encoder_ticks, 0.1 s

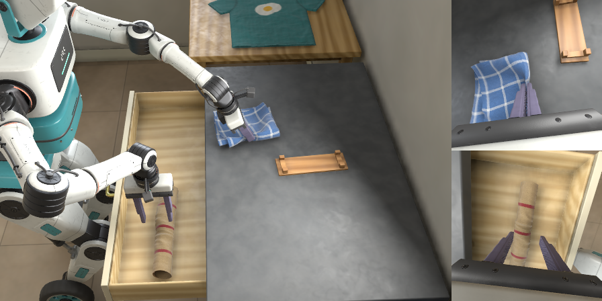R joints 99 61 -123 118 -100 65 -33, 391 -284 743, 4 0 -100, -100 -1 -4, 68. L joints 83 -12 -101 31 -110 70 61, 678 5 785, 40 15 -90, 20 -98 -8, 3. Torso joints 287. Base. Camera 600 -1196 1962, 0 70 -72, 100 -1 -1
3174,2737,653,3385,910,2786,1678,68,2995,1907,898,2401,799,2839,2741,3,287,0,0,2048

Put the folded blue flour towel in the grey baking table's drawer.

3174,2737,653,3385,910,2786,1678,68,3033,1932,910,2452,810,2873,2751,0,287,0,0,2048
